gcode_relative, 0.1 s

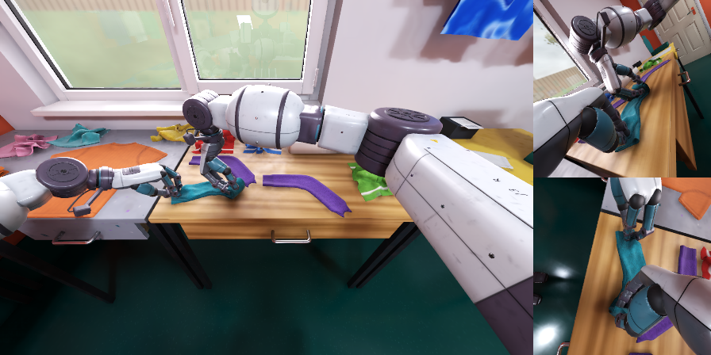R 689 119 800, -25 -60 -76, 29 70 -66, 10, tips 21 43 152, 30 73 154, 6 74 154. L 679 312 783, 25 -34 -91, -51 75 -42, 0, tips 18 -52 152, 30 -60 154, 6 -64 153. Base. Head 0 42. Camera 264 0 1224, 74 0 -67, 0 -100 0

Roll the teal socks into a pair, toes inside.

T1 G91 G1 X0.0 Y-0.6 Z0.8 A3.5 B-1.2 C0.1 S19.8
